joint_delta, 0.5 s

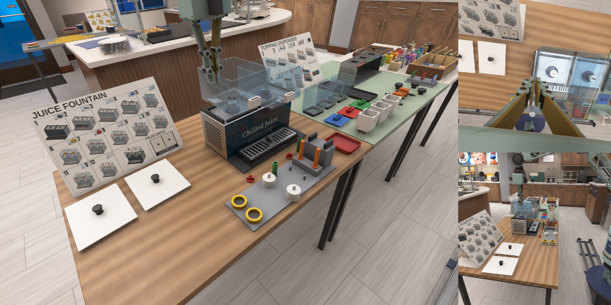R joints 21 42 65 -1 73 5, 895 -338 313, -1 -2 -100, -43 -90 3, 2. Torso joints 23. Base. Camera 518 269 558, 39 -69 -61, -89 -45 -6

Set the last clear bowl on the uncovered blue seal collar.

R499501503494498504498 B500500500
